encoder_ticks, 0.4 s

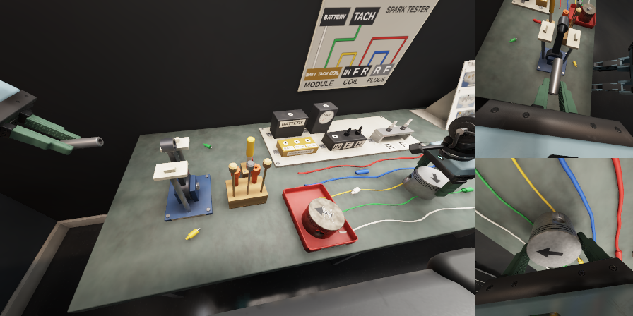R joints 125 85 -102 82 -102 85 -76, 417 -678 49, -8 -23 -97, 96 -27 -1, 89. L joints -16 118 53 96 145 -73 113, 503 285 262, 2 -64 -77, -100 -1 -1, 19. Torso joints 349. Base. Head -9 46. Camera 213 -12 470, 68 -11 -72, -15 -99 0
3467,3016,882,2978,887,3016,1181,89,1872,3386,2652,3142,3697,1223,3332,19,349,0,0,2048,1947,2574

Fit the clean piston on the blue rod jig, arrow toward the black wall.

3523,3001,960,2988,880,3164,1225,79,1871,3387,2652,3141,3698,1223,3331,0,349,0,0,2048,1948,2573
